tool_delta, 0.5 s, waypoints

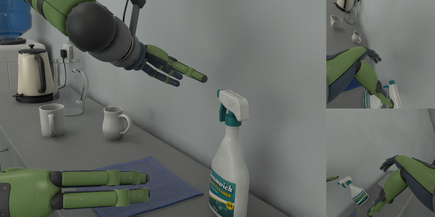R -83 228 411, 51 37 78, 86 -25 -45, 118, tips 15 -28 141, 23 110 144, 6 110 144. L 53 164 748, 87 46 19, 32 -22 -92, 118, tips 15 27 141, 23 -110 144, 6 -110 144. Camera 457, 0 29 96, 100 -1 0

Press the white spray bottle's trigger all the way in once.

R500500500500500500500 L482544498514487491500i500500500m500500500
